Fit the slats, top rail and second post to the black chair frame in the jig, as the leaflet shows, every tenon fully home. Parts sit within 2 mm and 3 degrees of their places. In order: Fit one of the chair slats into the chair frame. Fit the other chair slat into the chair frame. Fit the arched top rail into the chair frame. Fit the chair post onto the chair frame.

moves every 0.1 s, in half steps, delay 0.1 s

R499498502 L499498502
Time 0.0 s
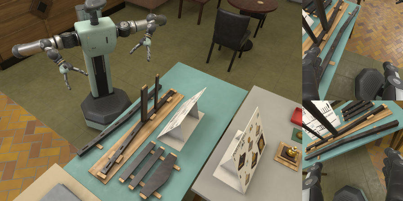C546 R384764547565566462431530434126t500425645i523574647m500574647r477574647e273742599 L487760621464568436409488538126t500576645i523426647m500426647r477426647e531742733

R499496502 L499496502
R499486502e500488500 L499488502e501488498
R499476502e500476500 L499476502e500476500
R499464502e500464500 L499464502e500464500
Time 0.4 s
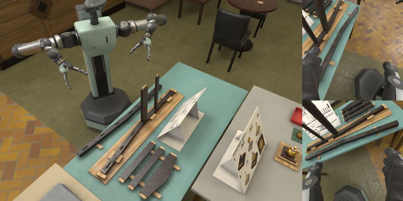C546 R385762547565566462431530434126t500425645i523574647m500574647r477574647e273741599 L487758621464568436409488538126t500576645i523426647m500426647r477426647e531742733

R497456501e501460498 L499456504e501460496
R497446501e503456497 L499448502e503460490
R499448502e503456497 L499448502e503460490
R499454502e503458497 L497454501e502460494
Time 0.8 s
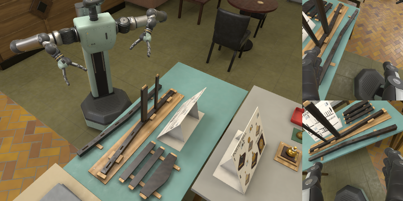C546 R384752547565566462431530434126t500425645i523574647m500574647r477574647e273732599 L487748621464568436408488538126t500576645i523426647m500426647r477426647e531733733

R499458502e501458498 L497458501e501460498
R499458502e500458500 L497456501e501458498
R499456502e500458500 L499456502e501458498
R499456504e501458498 L499456502e501458498
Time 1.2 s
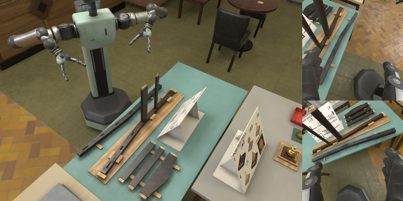C546 R384742547565566462431530434126t500425645i523574647m500574647r477574647e273723599 L487739621464568436409488538126t500576645i523426647m500426647r477426647e531724732

R499456502e501458498 L499458504e501460498
R499456502e501458498 L499456504e501460498
R499454502e501458498 L499456502e501460498
R499460502e501458498 L499458502e501460498
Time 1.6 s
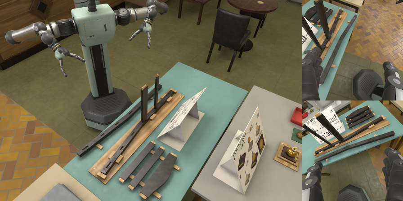C546 R384733547565566462431530434126t500425645i523574647m500574647r477574647e273714599 L487730621464568436409488538126t500576645i523426647m500426647r477426647e531715732

R499460502e500460500 L499460502e500460500
R499460502e500460500 L499460502e500460500
R499458504e500460500 L497460501e501460498
R499458502e501458498 L497458501e501460498
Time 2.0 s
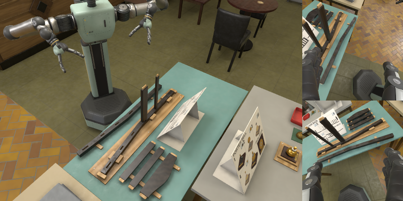C546 R385725547565566462431530434126t500425645i523574647m500574647r477574647e273705599 L487721621464568436409488538126t500576645i523426647m500426647r477426647e531706732

R497460501e500460500 L499460502e500458500
R499468502e497462501 L499468502e498458508
R499480502e497472501 L499480504e498470506
L499492504e499488502
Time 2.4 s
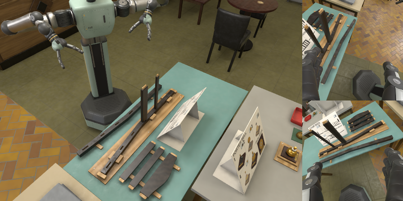C546 R385717547565566463431530434126t500425645i523574647m500574647r477574647e273696599 L487714621464568436409488539126t500576645i523426647m500426647r477426647e531697733

L499496502
hold
hold
R499496504
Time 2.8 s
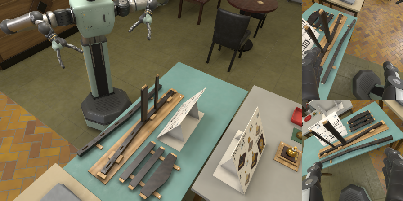C546 R385717547565566462431530434126t500425645i523574647m500574647r477574647e273695599 L487713621464568436409488538126t500576645i523426647m500426647r477426647e531695733

hold
B502497503
B506491508
B510484515
B514478521
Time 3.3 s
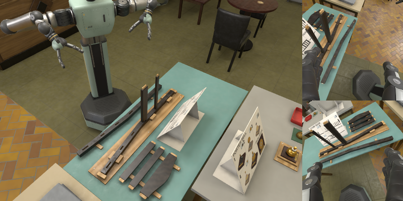C546 R386716547565566463432530433126t500425645i523574647m500574647r477574647e273695596 L487713621465568436408488538126t500576645i523426647m500426647r477426647e529695733

B519472526
B523467531
B527462536
B530457541
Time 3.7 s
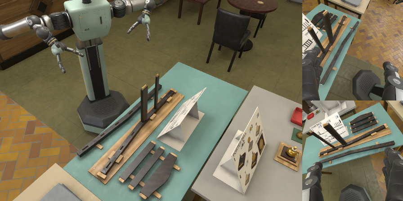C546 R389717534568566468437530428126t500425645i523574647m500574647r477574647e273695576 L485713616470568433406488531126t500576645i523426647m500426647r477426647e519695731

B532454544
B535450549
B538447552
B540444554
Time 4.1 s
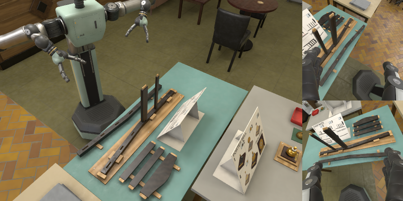C546 R399717514572566477447530421126t500425645i523574647m500574647r477574647e278695540 L482713608479568430402488518126t500576645i523426647m500426647r477426647e501695727

B541443555
B542442556
B543441558
B541443556
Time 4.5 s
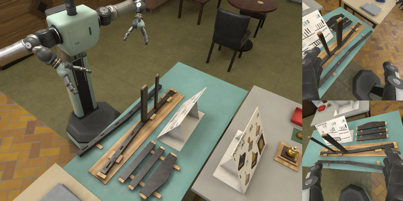C546 R414716491574566490461530413126t500425645i523574647m500574647r477574647e291695496 L481713597491568427401488501126t500576645i523426647m500426647r477426647e480695717

B540444554
B540443554
B537447551
B536449550
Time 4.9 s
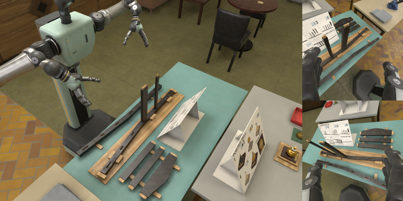C546 R433717470575566502476530408126t500425645i523574647m500574647r477574647e311695456 L481713586503568427402488485126t500576645i523426647m500426647r477426647e460695705

B533454545
B530458541
B526462536
B522467531
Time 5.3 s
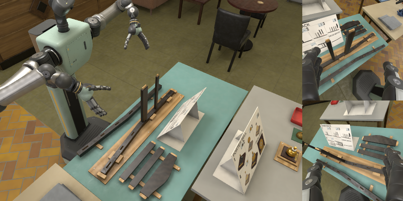C546 R452717456574566513489530405126t500425645i523574647m500574647r477574647e333695424 L483713577513568428405488471126t500576645i523426647m500426647r477426647e445695692

R496496505 B519472527
B515478522
B511484515
B506490509
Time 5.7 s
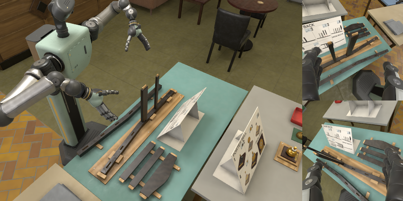C546 R464717449573566519497530405126t500425645i523574647m500574647r477574647e348695407 L485713573519568429408488463126t500576645i523426647m500426647r477426647e437695684

hold
hold
hold
hold
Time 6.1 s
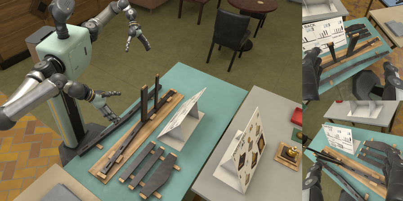C546 R466717448572566520499530405126t500425645i523574647m500574647r477574647e350695404 L485713572520568430408488462126t500576645i523426647m500426647r477426647e436695682

hold
hold
hold
hold
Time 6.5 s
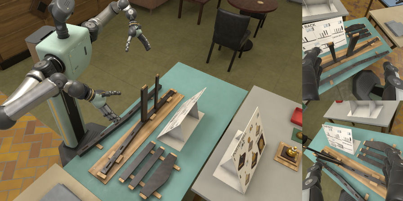C546 R466717448572566520499530405126t500425645i523574647m500574647r477574647e351695404 L485713572520568430408488462126t500576645i523426647m500426647r477426647e436695682

hold
hold
R504518499515512500500t500502500i500498500m500498500r500498500
R511538497529524503500t500505500i500495500m500495500r500495500
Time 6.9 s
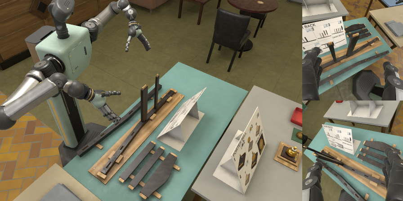C546 R466717448572566520499530405126t500425645i523574647m500574647r477574647e351695404 L485713572520568430408488462126t500576645i523426647m500426647r477426647e436695682

R516556497543532503500t500508500i500492500m500492500r500492500
R520568496552540502500t500510500i500490500m500490500r500490500
R523578495560546504500t500510500i500489500m500489500r500489500
R525584495566546504500t500508500i500489500m500489500r500489500
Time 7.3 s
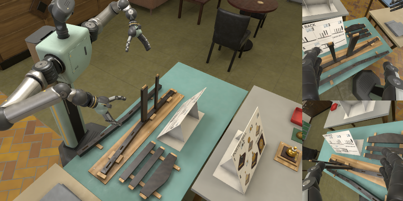C546 R470728447576562522477556421116t500432645i523565647m500565647r477565647e347698405 L485713572520568430408488462126t500576645i523426647m500426647r477426647e436695682

R525590493570546505500t500507499i500489499m500489499r500489499
R526592491570548505500t500506499i500489499m500489499r500489499
R527594494570550505500t500506500i500489500m500489500r500489500
R527596494569550507500t500507499i500489500m500489500r500489500
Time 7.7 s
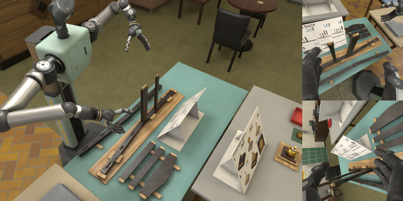C546 R476747446581554524454583470093t500441645i523552646m500552646r477552646e346701405 L485713572520568430408488462126t500576645i523426647m500426647r477426647e436695682

R526598496567552506500t500508499i500489500m500489500r500489500
R524598497563554505500t500510500i500490500m500490500r500490500
R521598498557558505500t500510500i500495500m500495500r500495500
R521602498555562505500t500510500i500496500m500496500r500496500e570546499
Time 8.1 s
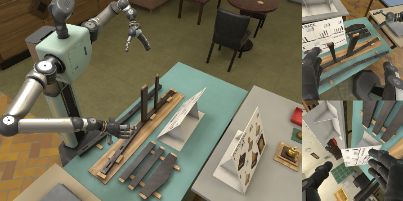C546 R483768445586547518449580532073t500449645i523540646m500540646r477540646e353707404 L485713572520568430408488462126t500576645i523426647m500426647r477426647e436695682

R521596500553566504500t500510500
R519590500550570501500t500501500
R514584502546570500500t500511499i500492499m500492499r500492499
R512574502545570497500t500502500i500499500m500499500r500499500
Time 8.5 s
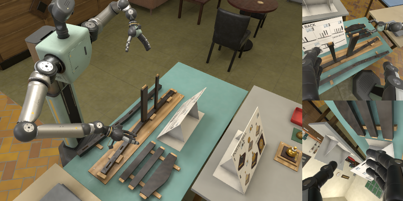C546 R488789444588548495475555579061t500458645i523536646m500536646r477536646e368719405 L485713572520568430408488462126t500576645i523426647m500426647r477426647e436695682

R512566502547572496500
R510556501547568496500t500501501i500503501m500503501r500503501
R510546503547568496500t500501500
R508540502548568494500
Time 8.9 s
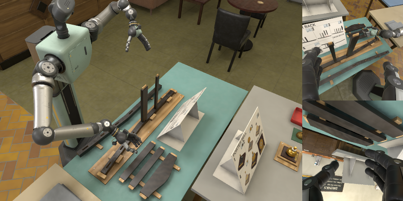C546 R491804443579554470521523595056t500461645i523535646m500535646r477535646e381734411 L485713572520568430408488462126t500576645i523426647m500426647r477426647e436695682

R506532500548566494500
R506526500545564495500
R504520501544562495500
R502514501541560496500
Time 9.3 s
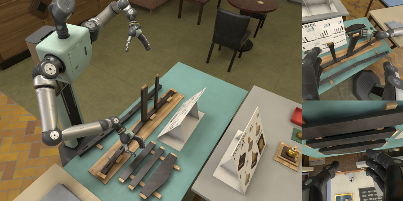C546 R492812443562565456565489575056t500462645i523536647m500536647r477536647e383750420 L485713572520568430408488462126t500576645i523426647m500426647r477426647e436695682

R503510497541562496500
R504508495543568497500
R504504493542570499500
R504502493543574503500
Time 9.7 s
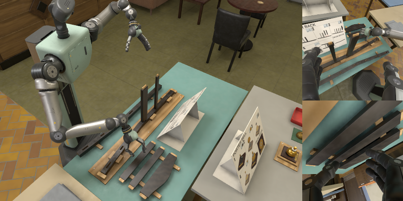C546 R493816443541579455591470530056t500462645i523536647m500536647r477536647e382770441 L485713572520568430408488462126t500576645i523426647m500426647r477426647e436695682

R504498493540572506500
R504498493536568511500
R505498491533558516500
R502500492529546520500
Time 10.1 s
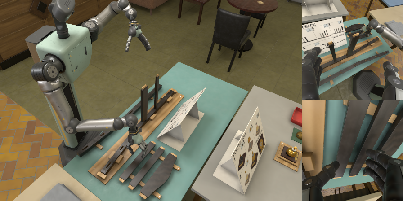C546 R492817441514593467593476471056t500462645i523536647m500536647r477536647e394778462 L485713573520568429408488462126t500576645i523426647m500426647r477426647e436695682

R500500494523532520500
R501500496518522516500
R501498496512514510500
R499498497505506504500
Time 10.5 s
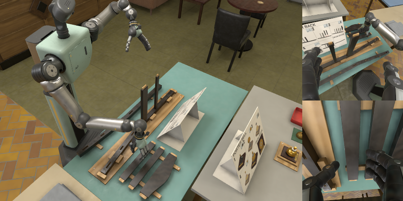C546 R492818441493599485583497445056t500462645i523536647m500536647r477536647e408773467 L485713572520568430408488462126t500576645i523426647m500426647r477426647e436695682

hold
hold
hold
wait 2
R497498497
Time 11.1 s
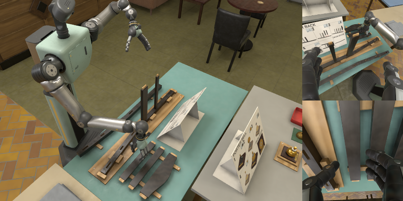C546 R493818441491599487582500443056t500462645i523536647m500536647r477536647e410772468 L485713572520568429408488462126t500576645i523426647m500426647r477426647e436695682

hold
R496498499
hold
hold
R499514497
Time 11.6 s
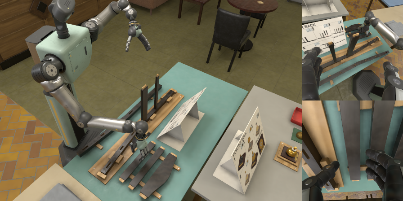C546 R492818441491599487582500443056t500462645i523536647m500536647r477536647e409772468 L485713572520568429408488462126t500576645i523426647m500426647r477426647e436695682

R501532498501502498500
R500546500
R498552499
R496548499
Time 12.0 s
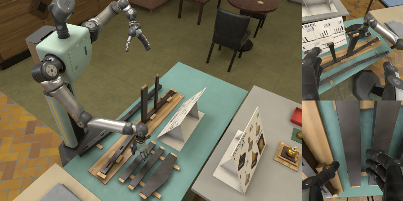C546 R493826441491599487581500442056t500462645i523536647m500536647r477536647e409772468 L485713572520568429408488462126t500576645i523426647m500426647r477426647e436695682

R496542499501500498500
R498532499
R499520497
R499508497
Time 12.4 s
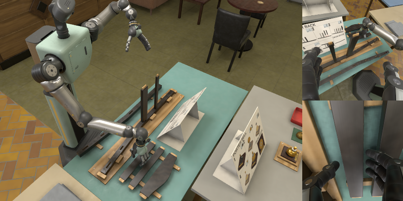C546 R493834441492599488581499442056t500462645i523536647m500536647r477536647e409773469 L485713572520568429408488462126t500576645i523426647m500426647r477426647e436695682

hold
hold
hold
R498504499t500503500i500496500m500496500r500496500
R498508499t500507500i500493500m500493500r500493500
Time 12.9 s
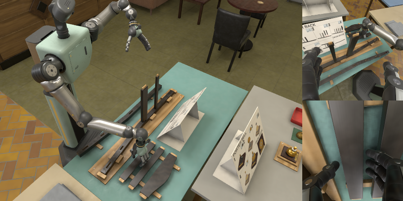C546 R493835440492599488581499442055t500462645i523536647m500536647r477536647e409773469 L485713572520568429408488462126t500576645i523426647m500426647r477426647e436695682

Rt500510500i500490500m500490500r500490500
R498502499t500512500i500489500m500489500r500489500
Rt500504499i500498499m500498499r500498499
Rt500514496i500494498m500494498r500494498
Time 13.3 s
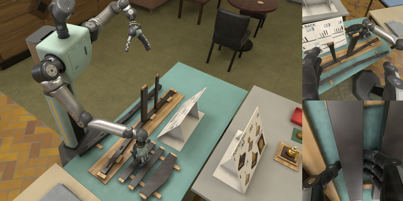C546 R493836440492599488581499442041t500469645i523528647m500528647r477528647e409773469 L485713572520568429408488462126t500576645i523426647m500426647r477426647e436695682

Rt500526491i500488496m500488496r500488496
Rt500530488i500484495m500484495r500484495
hold
Rt500531488i500482495m500482495r500482495
Rt500530488
hold
R498494499
R498480499
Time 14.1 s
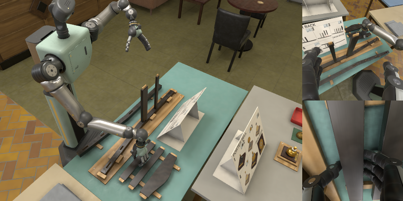C546 R493837441492599488581499442039t500471644i523527646m500528646r477528646e409773469 L485713572520568429408488462126t500576645i523426647m500426647r477426647e436695682

R498462499
R500440500500502494500
R503426503498506487500
R509430505498512474500
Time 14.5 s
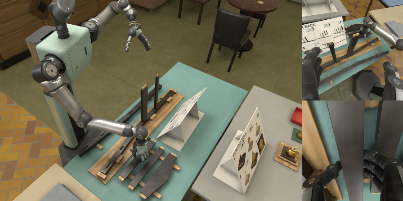C546 R493829441494599487581498441039t500471644i523527646m500528646r477528646e408773469 L486713572520568429408488462126t500576645i523426647m500426647r477426647e436695682

R514444509497516461500
R518454510495518455500
R516460509493518454500
R514466509495518456500
